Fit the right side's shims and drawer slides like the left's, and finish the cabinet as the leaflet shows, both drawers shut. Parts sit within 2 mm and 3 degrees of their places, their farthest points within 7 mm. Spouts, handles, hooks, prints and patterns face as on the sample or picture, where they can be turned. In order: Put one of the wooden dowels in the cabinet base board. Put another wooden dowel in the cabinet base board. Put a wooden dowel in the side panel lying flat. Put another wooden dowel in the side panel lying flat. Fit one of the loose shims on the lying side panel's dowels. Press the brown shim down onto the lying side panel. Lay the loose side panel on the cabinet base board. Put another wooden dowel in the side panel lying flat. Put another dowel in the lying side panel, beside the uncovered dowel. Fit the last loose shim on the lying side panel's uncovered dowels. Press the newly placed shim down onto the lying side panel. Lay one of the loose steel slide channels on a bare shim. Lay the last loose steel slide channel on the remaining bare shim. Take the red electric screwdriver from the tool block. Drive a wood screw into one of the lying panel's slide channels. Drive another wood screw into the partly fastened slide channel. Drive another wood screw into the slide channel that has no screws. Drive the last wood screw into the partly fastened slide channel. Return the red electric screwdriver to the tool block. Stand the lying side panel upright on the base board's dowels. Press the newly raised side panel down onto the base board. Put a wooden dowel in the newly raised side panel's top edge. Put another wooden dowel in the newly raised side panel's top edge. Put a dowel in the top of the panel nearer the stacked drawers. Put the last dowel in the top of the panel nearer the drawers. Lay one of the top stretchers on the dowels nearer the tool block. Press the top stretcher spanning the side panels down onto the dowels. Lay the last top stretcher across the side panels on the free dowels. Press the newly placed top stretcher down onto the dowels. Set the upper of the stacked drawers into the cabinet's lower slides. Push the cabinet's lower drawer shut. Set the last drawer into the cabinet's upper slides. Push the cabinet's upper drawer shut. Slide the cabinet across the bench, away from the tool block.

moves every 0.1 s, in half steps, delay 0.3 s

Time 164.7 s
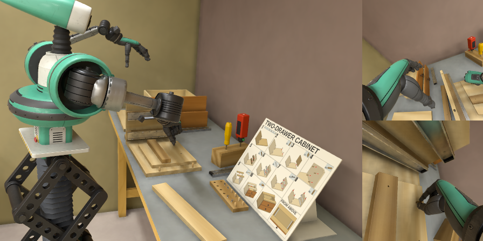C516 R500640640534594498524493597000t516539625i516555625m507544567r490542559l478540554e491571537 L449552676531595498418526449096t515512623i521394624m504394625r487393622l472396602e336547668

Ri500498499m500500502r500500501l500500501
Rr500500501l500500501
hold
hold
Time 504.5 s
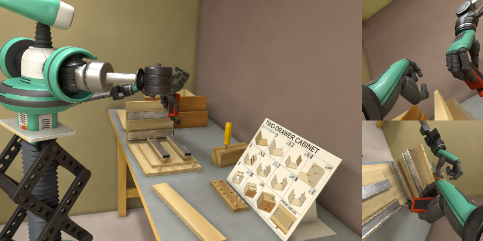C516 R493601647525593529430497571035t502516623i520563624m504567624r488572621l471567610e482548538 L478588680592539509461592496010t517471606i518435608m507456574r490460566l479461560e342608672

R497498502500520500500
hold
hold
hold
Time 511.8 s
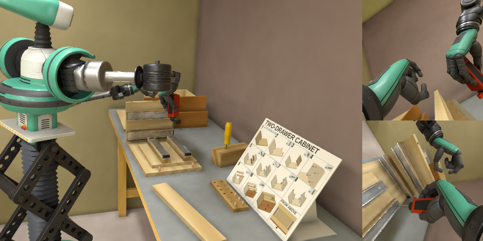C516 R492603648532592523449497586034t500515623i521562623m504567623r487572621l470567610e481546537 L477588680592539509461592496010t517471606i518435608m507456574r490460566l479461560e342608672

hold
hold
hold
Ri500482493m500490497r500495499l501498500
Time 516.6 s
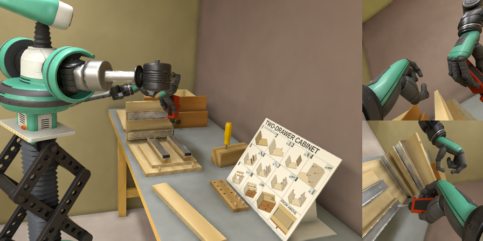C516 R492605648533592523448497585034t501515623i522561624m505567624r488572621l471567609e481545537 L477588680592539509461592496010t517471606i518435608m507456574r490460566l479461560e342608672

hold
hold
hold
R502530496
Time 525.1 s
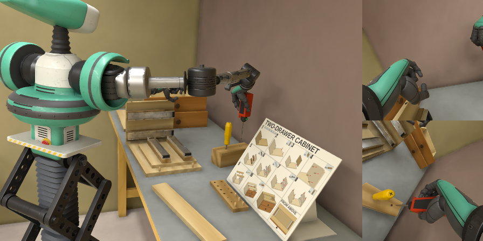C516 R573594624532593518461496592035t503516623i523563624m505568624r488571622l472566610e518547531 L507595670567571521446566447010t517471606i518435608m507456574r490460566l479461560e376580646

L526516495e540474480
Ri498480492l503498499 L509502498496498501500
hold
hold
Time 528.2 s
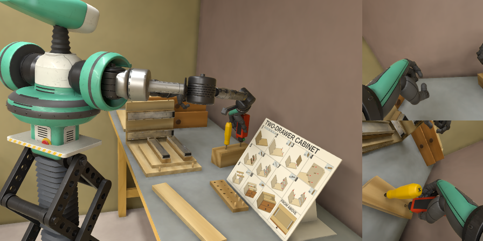C516 R573616624533592519461495592037t503514623i522564624m505568624r488572622l471568609e518554531 L518601668560579512445552435010t517471606i518435608m507456574r490460566l479461560e390574639

Rt499499499i500502500m500503500r500503500l501504500
Rt505496500i500510500m500508500r500508500l501510500
Rt508494501i499516501m500513501r500512500l501513500
Rt509494502i499517501m499514501r499513500l501512500
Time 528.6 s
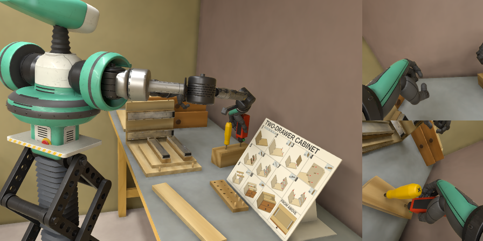C516 R573615624533592519461495592041t503512623i523566625m505570624r488574622l472570609e518554531 L518601668560579512445552435010t517471606i518435608m507456574r490460566l479461560e390574639

Rt507497501m499508500r499506500
Rt504500501i499505500
Rl500503500
Rt501501500l499503500
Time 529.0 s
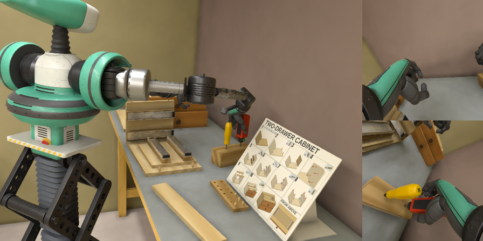C516 R573615624533592519461495592064t512506624i522585626m504586625r488588622l473586609e518554531 L518601668560579512445552435010t517471606i518435608m507456574r490460566l479461560e390574639

hold
hold
hold
hold
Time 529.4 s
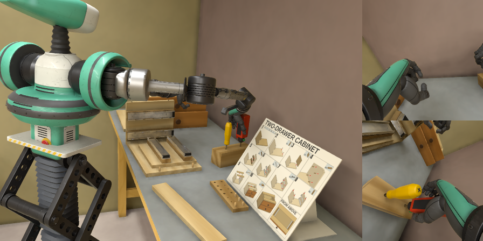C516 R573615624533592519461495592064t514507624i521586626m504586625r487587622l472589609e518554531 L518601668560579512445552435010t517471606i518435608m507456574r490460566l479461560e390574639

hold
hold
hold
hold
hold
hold
R500500500
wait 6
R500500500
hold
hold
hold
R499474498
R499444498
R499414496
R494404489e500468480
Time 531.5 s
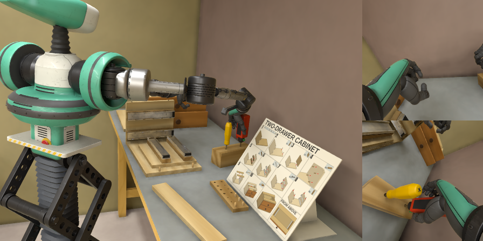C516 R573612624534592519461495592064t514507624i521586626m504586625r487587622l472589609e518553531 L518602668560579512445552435010t517471606i518435608m507456574r490460566l479461560e390574639

R483416463
R473436448
R488438474
R510424520
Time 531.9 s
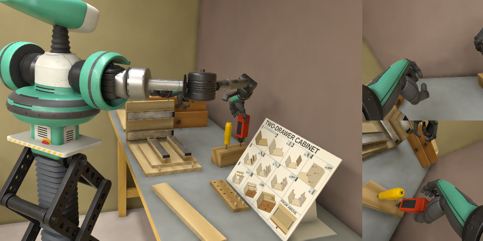C516 R571596621533592519461495592064t514507624i521586626m504586625r487587622l472589609e517548525 L518601668560579512445552435010t517471606i518435608m507456574r490460566l479461560e390573639

R521426544
R517442540
R508466521
R504486505
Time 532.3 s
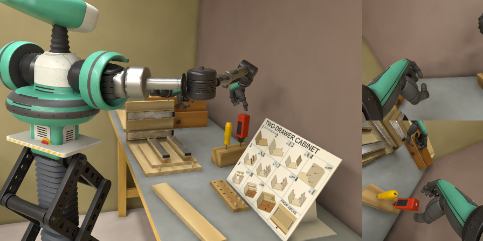C516 R572581622533592519461495592064t514507624i521586626m504586625r487587622l472589609e517545526 L518601668560579512445552435010t517471606i518435608m507456574r490460566l479461560e390574639

hold
hold
hold
B498501494
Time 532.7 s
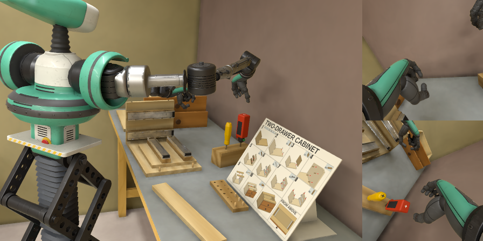C516 R572578624533592519461495592064t514507624i521586626m504586625r487587622l472589609e517544530 L518601668560579512445552435010t517471606i518435608m507456574r490460566l479461560e390574639

B495502484
B492503472
B489505461
B486507450
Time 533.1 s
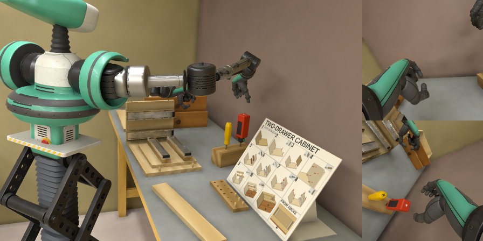C516 R574579618534592518464495593064t514507624i521586626m504586625r487587622l472589609e516544527 L520602664560579510443552436010t517471606i518435608m507456574r490460566l479461560e391574638

B483508440
B481509433
B479510426
B478511422
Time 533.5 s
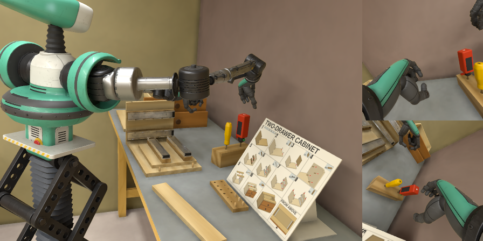C516 R576579591536592514476495597064t514507624i521586626m504586625r487587622l472589609e507544507 L529602644561579503435552444010t517471606i518435608m507456574r490460566l479461560e398574634

B477512418
B477512418
B477512418
B478511421
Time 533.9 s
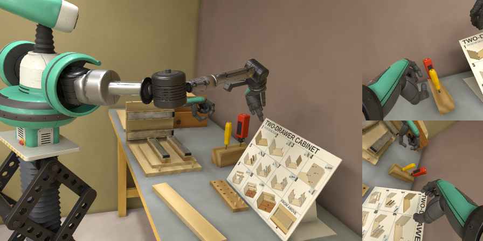C516 R571579544538592506498495600064t514507624i521586626m504586625r487587622l472589609e485544477 L537601606560579489424552460010t517471606i518435608m507456574r490460566l479461560e407574626

B479510425
B481509431
B483508439
B485507448
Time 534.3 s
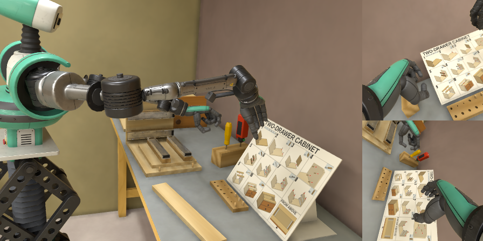C516 R554578493538592496523495597064t514507624i521586626m504586625r487587622l472589609e457544453 L536601562556579474417552480010t517471606i518435608m507456574r490460566l479461560e415574615

B488506458
B491504468
B495503480
hold
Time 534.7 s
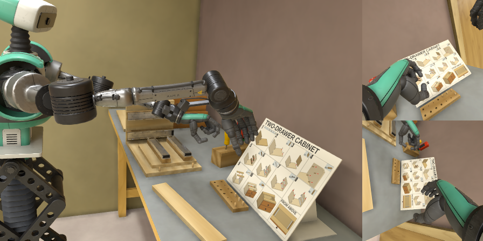C516 R539578469537592491536495593064t514507624i521586626m504586625r487587622l472589609e435544440 L531601539552579467415552491010t517471606i518435608m507456574r490460566l479461560e418574607

hold
hold
hold
hold
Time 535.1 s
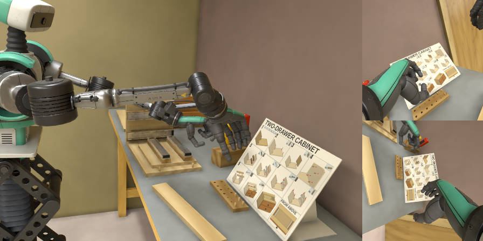C516 R535578464537592490539495592064t514507624i521586626m504586625r487587622l472589609e430544437 L529601534551579466415552494010t517471606i518435608m507456574r490460566l479461560e419574605

hold
Lt500501502i499498503m499500502
Lt501508510i499489511m499499514r500500504l500501501
Lt500523517i498475516m498489534r499497528l501502516
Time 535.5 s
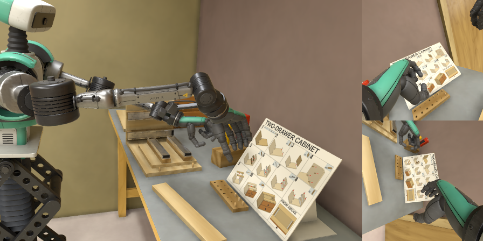C516 R536578464537592490539495592064t514507624i521586626m504586625r487587622l472589609e430544438 L529601534551579466415552494010t517471606i518435608m507456574r490460566l479461560e419574605

Lt498534514i502466512m498459546r497469552l499489539
Lt500532506i505472504m499445534r498438547l493456545
Lt498519500i505487499m500456515r499439523l493437525
Li502496499m500475501r500466503l495454504
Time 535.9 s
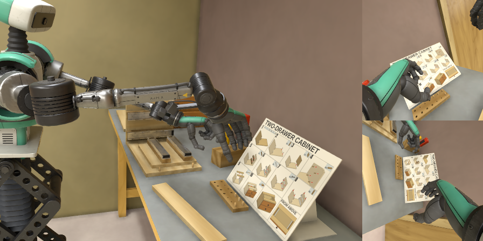C516 R536578464537592489539495592064t514507624i521586626m504586625r487587622l472589609e430544438 L529601534550579466415552494053t517493624i516408626m504443611r489456598l480463580e419574605

Lm500489500r500487498l499476493
Ll500490495
Lt500495501i500501500m500501500r500500499l500503501
L489504516502498503500t500490501i500506501m500508499r500507500l500506503e500494520
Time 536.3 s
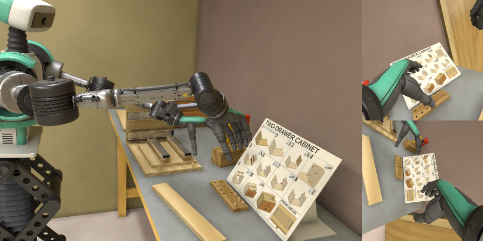C516 R536578464537592489539495592064t514507624i521586626m504586625r487587622l472589609e430544438 L529601534551579466415552494096t516512623i521394624m504396625r488396622l472401605e419574605

L477512537505494506500t500485501i500511501m500511500r500513500l500506503e495494544
L467518562507492512500t499487500i500514501m500512500r500513500l500506503
L456524578509490516500t499488500i500512500m500512500r500512500l500510503
L449528588510488517500t500494500i500511500m500512500r500511500l500510502
